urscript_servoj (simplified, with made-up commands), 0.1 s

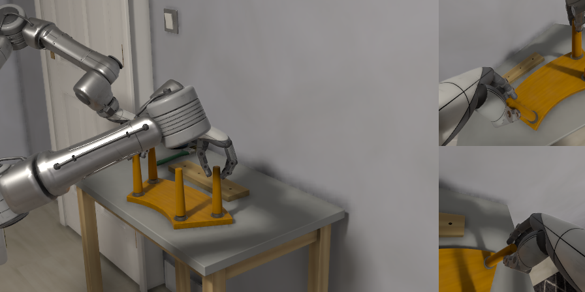R joints 106 56 -94 115 74 -89 117, 663 -164 146, -1 0 -100, 80 -59 0, 23, tips 16 33 134, 25 74 135, 6 71 135, -11 69 131. L joints 125 57 -109 113 -97 58 -95, 562 90 145, -1 -1 -100, -100 0 1, 24, tips 16 -33 134, 25 -73 136, 6 -73 135, -11 -68 132. Torso joints 505. Base. Camera -197 -1369 745, 55 76 -34, 81 -59 -2
right: servoj([1.8514, 0.9696, -1.6483, 2.0045, 1.2970, -1.5573, 2.0429])
right: rq_move(198)
right: set_thumb([0.016, 0.033, 0.134])
right: set_index([0.025, 0.074, 0.135])
right: set_middle([0.006, 0.071, 0.135])
right: set_ring([-0.011, 0.069, 0.131])
left: servoj([2.1785, 0.9941, -1.8967, 1.9718, -1.6859, 1.0193, -1.6631])
left: rq_move(197)
left: set_thumb([0.016, -0.033, 0.134])
left: set_index([0.025, -0.073, 0.136])
left: set_middle([0.006, -0.073, 0.135])
left: set_ring([-0.011, -0.068, 0.132])
set_torso([0.505])
set_base([0.000, 0.000, 0.0000])

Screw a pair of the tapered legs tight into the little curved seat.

right: servoj([1.7936, 1.1041, -1.6240, 2.0823, 1.1818, -1.2666, 1.6135])
right: rq_move(185)
right: set_thumb([0.015, 0.029, 0.134])
right: set_middle([0.006, 0.073, 0.135])
right: set_ring([-0.011, 0.074, 0.131])
left: servoj([2.2284, 0.8344, -1.9357, 1.8850, -1.5958, 1.2752, -1.2366])
left: rq_move(183)
left: set_thumb([0.015, -0.027, 0.134])
left: set_ring([-0.011, -0.073, 0.132])
set_torso([0.506])
set_base([0.000, 0.000, -0.0001])
